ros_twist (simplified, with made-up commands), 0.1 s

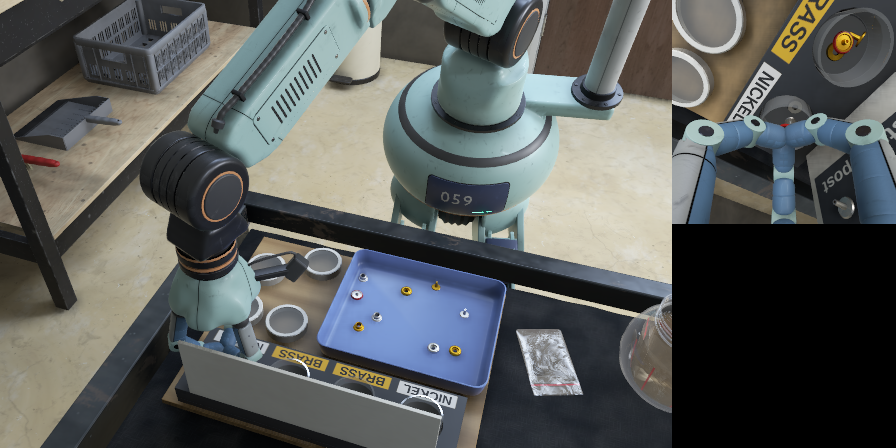R 539 -286 56, 0 0 -100, 100 -7 0, 0, tips 0 -6 132, 7 4 133, -7 4 133. Base. Camera 982 -84 668, -74 -12 -66, -16 99 0

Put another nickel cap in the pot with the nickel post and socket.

twist: {linear: {x: 0.000, y: 0.000, z: 0.000}, angular: {x: 0.00, y: 0.00, z: 0.04}}
gripper: {position: 0.000}
thumb: {thumb_x: 0.000, thumb_y: -0.029, thumb_z: 0.020}
index: {index_x: 0.030, index_y: 0.021, index_z: 0.035}
middle: {middle_x: -0.035, middle_y: 0.021, middle_z: 0.040}
cmd_vel: {linear: {x: 0.000, y: 0.000}, angular: {z: 0.00}}
